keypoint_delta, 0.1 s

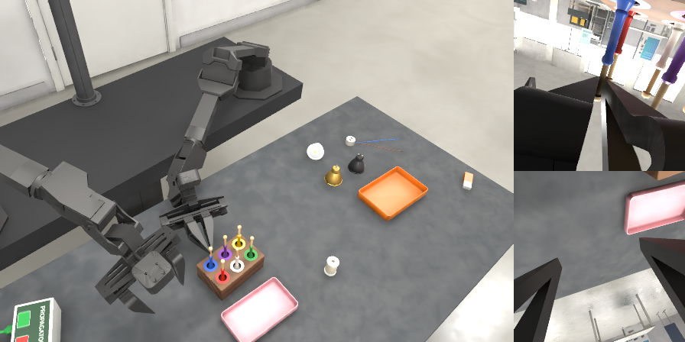R -124 698 363, 43 89 -17, 67 -18 72, 66. L -60 751 501, 43 3 -90, 90 0 43, 4. Camera 855, 4 72 70, 100 -6 0

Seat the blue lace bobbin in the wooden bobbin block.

R500500500503499503497501497 L500500500514500507486500493
